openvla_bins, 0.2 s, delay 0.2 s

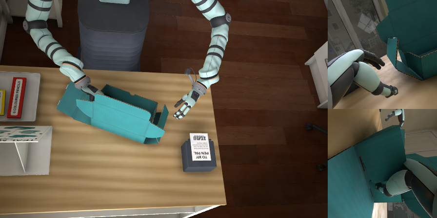R -272 5 1279, -7 90 44, 97 16 -17, 0, tips 12 35 103, 17 44 105, 7 45 106. L 53 6 1306, -69 55 46, 6 -60 80, 56, tips 13 -5 105, 18 -73 106, 3 -74 105. Base. Camera 1221, 19 -41 -89

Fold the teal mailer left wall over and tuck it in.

127 128 127 131 128 126 0 128 128 128 128 128 128 128 128 128 110 110 128 124 152 140 178 128 128 128 128 128 128 128 128 128 128 128 128
